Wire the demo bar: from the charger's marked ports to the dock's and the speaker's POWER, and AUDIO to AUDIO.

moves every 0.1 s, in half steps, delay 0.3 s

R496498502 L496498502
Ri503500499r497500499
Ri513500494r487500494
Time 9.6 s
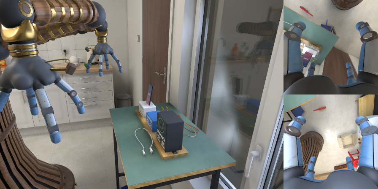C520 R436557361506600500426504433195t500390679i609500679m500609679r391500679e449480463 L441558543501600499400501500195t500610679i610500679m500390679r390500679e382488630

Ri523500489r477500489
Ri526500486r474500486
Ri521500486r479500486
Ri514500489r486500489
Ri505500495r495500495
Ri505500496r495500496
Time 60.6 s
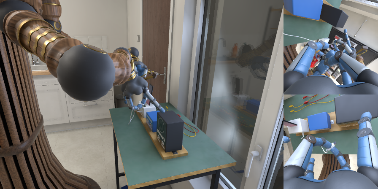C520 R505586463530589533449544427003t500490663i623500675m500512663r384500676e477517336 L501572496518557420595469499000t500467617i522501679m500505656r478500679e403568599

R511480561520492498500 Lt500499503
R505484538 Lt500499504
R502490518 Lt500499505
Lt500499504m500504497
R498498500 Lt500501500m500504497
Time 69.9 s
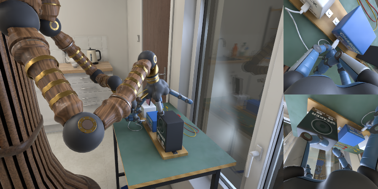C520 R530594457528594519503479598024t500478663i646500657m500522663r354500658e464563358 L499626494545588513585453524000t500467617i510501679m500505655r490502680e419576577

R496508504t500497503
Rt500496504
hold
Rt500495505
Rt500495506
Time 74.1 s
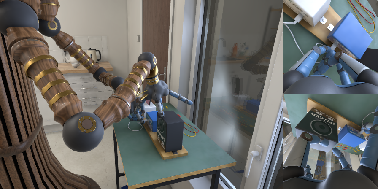C520 R530595458529594518503480598024t500478663i646500657m500522663r354500658e464563358 L505626496547586519585450516000t500467618i507496678m500506655r487496679e426573575

hold
hold
L502498502
hold
Rt500487508 Lt500498505i508500501r492500501
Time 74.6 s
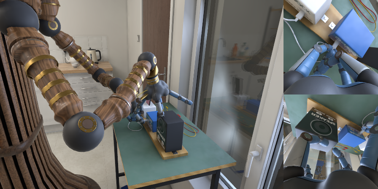C520 R530595458528594518503480598024t500478663i646500657m500522663r354500658e464563358 L503627495547586519585450517000t500467617i508504678m500506655r488504679e424574575

Lt500498503
Lt500499502
Li508500500r492500500
Lt500499503i508499500r493499500
Li506498500r497498499
Lt500498505i504497501m500510492r500497500
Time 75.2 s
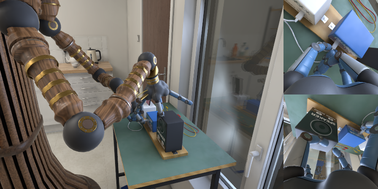C520 R530595458528594518503480598024t500478662i646500657m500522663r354500658e464563358 L504627496547586520585450517000t500467617i515504678m500506655r481504679e424574575

Rt500488508
hold
Lm500510492r501499500
Lt500499502m500510492
Rt500488509
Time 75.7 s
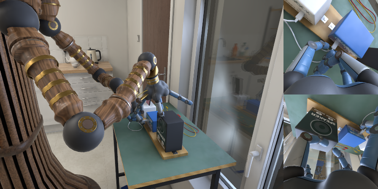C520 R530595458528594518503480598024t500478662i646500657m500522663r354500658e464563358 L503627496547586520585449517000t500467617i522501678m500506655r477501679e424574575

Li500499500
R498506500 L496494498t500499503
R496494500 L490484497
R488474499t500489508 L480466496t500498504
R472450500 L469448493t500498505m500510492
R458430504t500503498e521472492 L467442495
R452420504t500509493e544436474 L474446498
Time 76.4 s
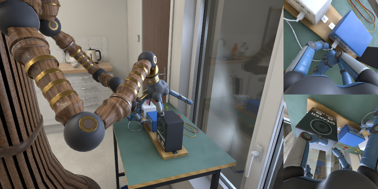C520 R530594458528594518504480598030t500472667i646500657m500522663r354500658e464563358 L502624495547586519585450517000t500467617i522500678m500506655r478500679e424574575

R458430504t500510493e551414463 L484462501t500499502m500510491
R470452505e540430474 L494482501m500510491
R484474503 L498496500
R492488501 Lt500499503
R496496500 Lt500498504
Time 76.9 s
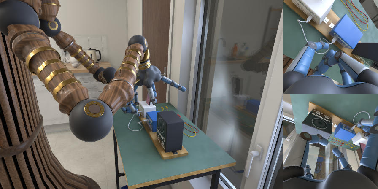C520 R520576458529594519504479598026t500477664i646500657m500522663r354500658e471551353 L496612494548586519585449517000t500467617i522500678m500506655r478500679e426573575

hold
Lt500498505
Lt500499505 B500500504
B500500516
Lt500499502m500510492 B500500532
B500500547
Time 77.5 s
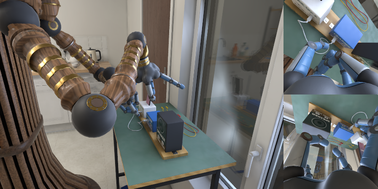C520 R519574458528594519503479598025t500478663i646500657m500522663r354500658e474547352 L496612494547586520585450517000t500467617i522500678m500506655r478500679e426573575

B500500558
Lt500499503 B500500566
Lt500499504 B500500568
B500500565
Lt500499505 B500500557
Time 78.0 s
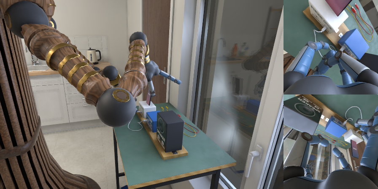C520 R518574479525594523490479597025t500478663i646500657m500522663r354500658e488547368 L491612511544586526582450528000t500467617i522500678m500506655r478500679e410573582

B500500546
B500500531
Lt500499502 B500500514
hold
hold
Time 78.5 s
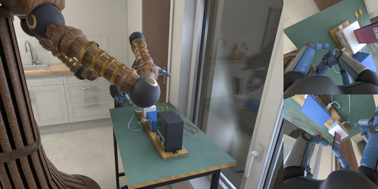C520 R511574513520594528469479593025t500478663i646500657m500522663r354500658e507547398 L478612539538586535573450545000t500467617i522500678m500506655r478500679e383573590

Lt500499503
Lt500498504
hold
Lt500498505
hold
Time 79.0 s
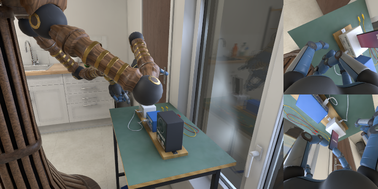C520 R510574517519594528466479592025t500478663i646500657m500522663r354500658e508547401 L476612541537586536572450547000t500467617i522500678m500506655r478500679e380573590

hold
Lt500499502
R498498501 L498498501m500510492
R506502508t500502498i498500502m500497498r501500501 L498488506
R519504514498498499500t500501500i500500501m500499500r500499500 L499474510497502497500t500499503
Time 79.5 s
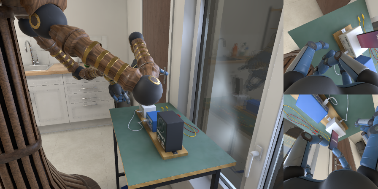C520 R510574517519594528466479592025t500478663i646500657m500522663r354500658e508547401 L476612541537586536572450547000t500467617i522500678m500505655r478500679e380573590

R543506524495486496500t500502498i498500502m500497498r501500501 L506450523485506487500t500499504
R565504532490470491500t500500501i500499500m500501501r500500499 L514430538473510477500
R572504539485460489500i500500499 L513420546464514472500t500499505e417462575
R567504541483454487500i503500497r498500498 L509420545459516471500e405446586
R561508546483450487500i504500496r497500497 L502416540455516470500e389448577
R558512555483446487500r497500497 L492406533452518466500t500499502e374450564
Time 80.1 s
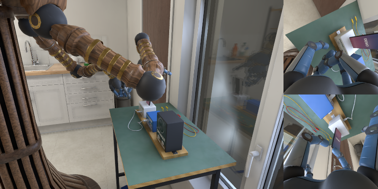C520 R520576521519595526456484588021t500480662i643500660m500520661r355500659e512542405 L478602546545585526570448549000t500467617i522500678m500506655r478500679e373571596

R554516562485444487500r495500496 L480402525450522466500
R544520568487444488500r497500497 L469404520449522468500
R535524571486444490500 L464406514452522471500t500499503e382484502
R524530578483442495500r496500496 L467410513461518476500t500498504
R521536584482440499500r495500496 L473420513474514482500m500510492
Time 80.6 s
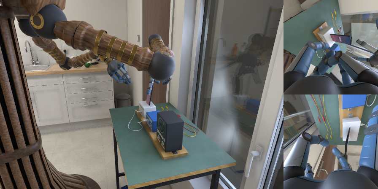C520 R537579535518596519419503558023t500479663i643500660m500521663r358500661e522527419 L479578554569571485564451559000t500467617i522500678m500506655r478500679e343558614

R512542585480438502500 L483444507486508490500t500499505
R505546581478438504500 L493466504493504496500t500499505m500510492
R498552575480446504500 L496484499
R493554565486456504500e472494611 Lt500499502
R492546541493474502500e476504572
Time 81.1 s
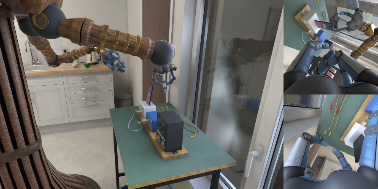C520 R544589557511599511401510505023t500479663i643500660m500521663r355500659e523519445 L472556556576549458563456564000t500467617i522500678m500506655r478500679e323553615

R495532517498490499500
R498518501 Lt500499503
Lt500498504
hold
Lt500498505
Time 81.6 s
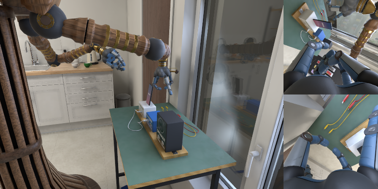C520 R543601571505600501404505471023t500479663i643500660m500521663r354500657e517518468 L471554557576548456564457564000t500468617i522500678m500506655r478500679e322552615

L498500499
R498506499e498508508 L498508499e506508502
R498522499e498524508 L499522498t500499502m500510492e506524502
R499538498e496540507 L499536498e506538502
R499548498e496548507 L499546498e504544499
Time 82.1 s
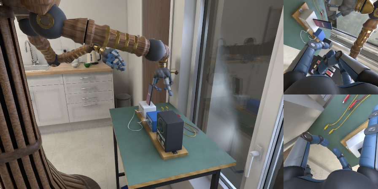C520 R543602571505600502405505471023t500479663i643500660m500521663r354500657e517518468 L471554556576548456564457564000t500467618i522500678m500505655r478500679e322552615

R499552498e495550509 L499554498t500499503e501548496
R499546498e496548507 L499548498t500499504m500510492e502546499
R499542498e496546507 L499542498e506542502
R499538498e498542508 L499538498t500498505e506540502
R499530498e498536506 L499530498e507536504
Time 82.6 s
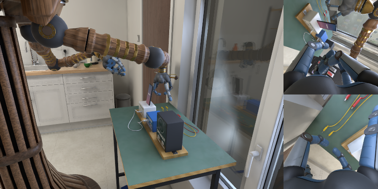C520 R543613571505600502405505471023t500479663i643500660m500521663r354500657e517529468 L471565556576548456564457564000t500467617i522500678m500506655r478500679e322562615

R499514498e500524506 L499516498e508522507
Lt500499502e506508506
Lm500510491
hold
Lt500499503
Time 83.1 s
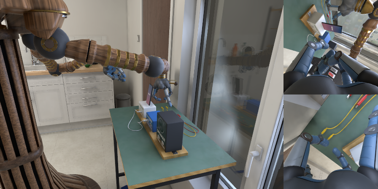C520 R543623571505600502405505471023t500479663i643500660m500521663r354500657e517538468 L471574556576548456564457564000t500467618i522500678m500505656r478500679e322572615

R498500499 Lt500499504
R498504499500498500500
R500512500 Lt500499505
R499524502
R499534502500498500500
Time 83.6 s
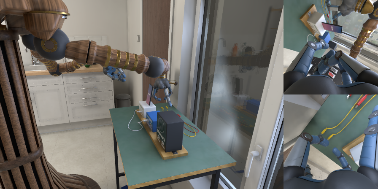C520 R543622571505600502405505471023t500479663i643500660m500521663r354500657e517539468 L471574556576548456564457564000t500467617i522500678m500506654r478500679e323572615

R500540500 Lt500499502
R501540502
R501536502
R499534502500498500500 Lt500499503
R500530500 Lt500498504
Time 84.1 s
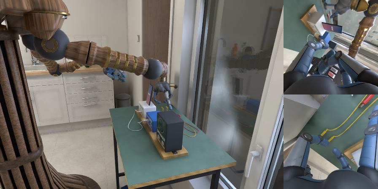C520 R543630572505600501405505469023t500479663i643500660m500521663r354500657e515542470 L471574556576548456564457564000t500467617i522500678m500506654r478500679e323572615

R501526498
R499518498e493504508 Lt500499505
R499514498 Lt500499505
hold
R499506498 Lt500499502
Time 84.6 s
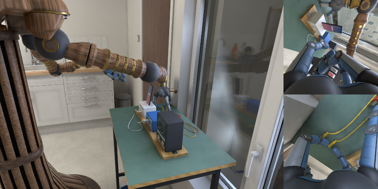C520 R544639573504600501405505468023t500479663i643500660m500521663r354500657e512547473 L471574556576548456564457564000t500467617i522500678m500506654r478500679e323572615

Rt500498501
R499504498
Rt500497502 Lt500499503
Lt500499504
Rt500498502i503500497m499499500
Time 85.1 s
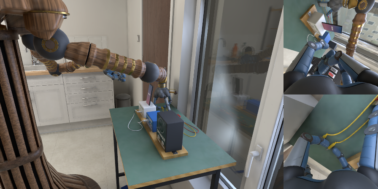C520 R544641573505600502405506468021t500480662i643500660m500521663r354500657e512547473 L471574556576548456564457564000t500467617i522500678m500506654r478500679e323572615

Rt500503502m500495501 Lt500498505
Rm500495500
Rt500504501m500495500 Lt500499505
Rt500504501m500495500 Lt500499502
Rt500504501m500495500 Lm500510492
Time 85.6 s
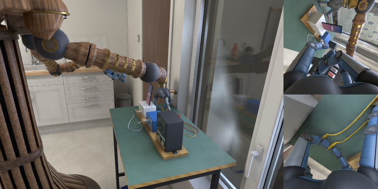C520 R544640573505600502405506468017t500482662i642500661m500519663r354500657e512547473 L471574556576548456564457564000t500467617i522500678m500506655r478500679e323572615

Rt500504501m500496500
Rt500504501m500496501 Lt500499503
Rt500500499m500499499r501500501 Lt500499504
Rt500501497i501500499m500496496r504500503
Rt500502497i497500503r507500506 Lt500499505
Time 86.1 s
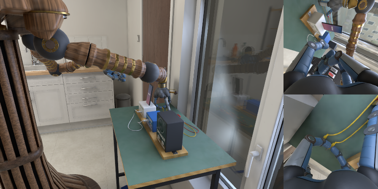C520 R544641573505600502405505468004t500489663i642500661m500512663r354500657e512547473 L471574556576548456564457564000t500467617i522500678m500506655r478500679e323572615

Ri495500504m500496497r508500506
Ri494500504m500496498r508500506
Ri494500504r508500506 Lt500499502
Rt500502499i492500505r508500505
Ri492500506r508500505 Lt500500499m500504497
